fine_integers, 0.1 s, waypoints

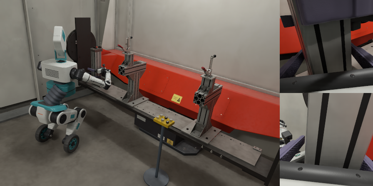R 582 -26 225, 18 98 1, 98 -18 0, 128. L 604 -98 133, 70 -72 -3, -72 -70 0, 128. Base. Camera -1538 -1502 1043, 85 33 -41, 39 -92 7
58204,-2572,22450,-13330,-11154,-13461,12800,60362,-9822,13251,17755,-7570,17319,12800,0,0,0

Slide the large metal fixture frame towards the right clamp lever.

55639,-1595,23337,-12816,-11549,-13448,12800,57292,-12254,14228,17097,-8322,17143,12800,41,-1,2
